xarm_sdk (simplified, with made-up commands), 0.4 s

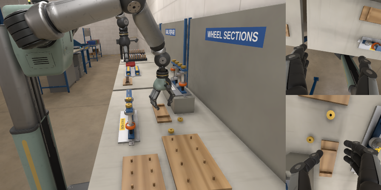R 565 -91 115, 0 0 -100, -99 -13 0, 54, tips 0 -36 145, 23 35 146, 0 35 146, -23 34 146. L 425 331 301, 1 0 -100, 0 -100 0, 126, tips 0 76 145, 23 -74 147, 0 -74 147, -23 -74 147. Base. Camera 332 -915 488, 15 93 -35, 98 -17 -5
right.set_servo_cartesian([564.8, -90.6, 114.7, 179.9, 0.0, -82.5])
right.set_gripper_position(363)
right.move_thumb(0.0, -36.4, 144.8)
right.move_index(23.0, 34.9, 146.1)
right.move_middle(0.0, 35.2, 146.4)
right.move_ring(-23.0, 34.4, 146.2)
left.set_servo_cartesian([425.1, 331.4, 301.0, -179.9, -0.3, 0.1])
left.set_gripper_position(850)
left.move_thumb(0.0, 75.7, 144.9)
left.move_index(23.0, -74.0, 146.6)
left.move_middle(0.0, -74.0, 146.6)
left.move_ring(-23.0, -74.0, 146.5)
base.move(0.0, 0.0, 0.0)

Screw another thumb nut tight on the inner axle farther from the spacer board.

right.set_servo_cartesian([632.0, -87.9, 75.4, 180.2, -0.1, -36.1])
right.set_gripper_position(366)
right.move_thumb(0.0, -36.7, 144.3)
right.move_index(23.0, 35.2, 146.1)
right.move_middle(0.0, 34.8, 146.4)
right.move_ring(-23.0, 34.7, 146.2)
left.set_servo_cartesian([425.0, 331.3, 301.1, -179.9, -0.2, 0.1])
base.move(0.1, 0.1, 0.0)
